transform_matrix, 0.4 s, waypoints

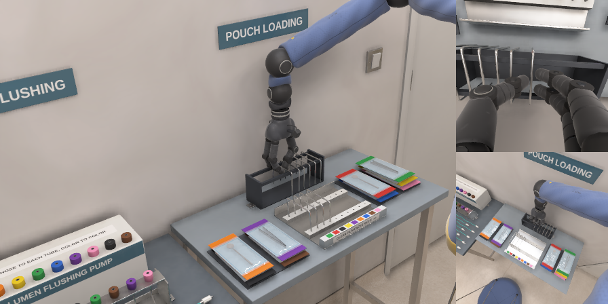R 785 -262 107, -1 0 -100, 30 95 0, 8, tips 0 -16 177, 15 15 178, -15 14 178. Base. Camera 21 936 859, 57 -69 -44, -79 -61 -6
matrix: -0.954 0.298 -0.010 0.785 0.298 0.954 0.002 -0.262 0.010 -0.001 -1.000 0.107; gripper: 0.008; thumb: 0.000 -0.016 0.177; index: 0.015 0.015 0.178; middle: -0.015 0.014 0.178
base: 0.000 0.000 0.000

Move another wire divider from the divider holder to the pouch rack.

matrix: -0.954 0.299 -0.004 0.785 0.299 0.954 0.010 -0.262 0.006 0.008 -1.000 0.107; gripper: 0.000; thumb: 0.000 -0.011 0.177; index: 0.015 0.010 0.178; middle: -0.015 0.009 0.178
